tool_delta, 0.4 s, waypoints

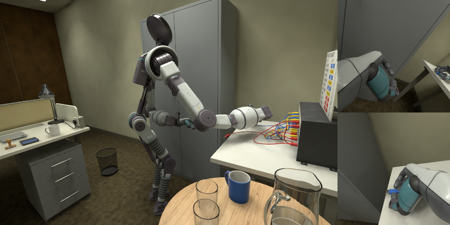R 593 468 1303, -50 71 49, 70 0 71, 7, tips 24 39 133, 26 78 135, 8 54 93. L 211 495 1373, 82 49 -28, -32 -1 -95, 5, tips 24 -40 133, 26 -77 135, 8 -54 93. Base. Camera 1251, -2 24 97, 100 7 0

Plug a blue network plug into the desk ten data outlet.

R499500501500500500493t500506500i500495500m500500500 L500500500t500500500i499500501m500500500 B500500500
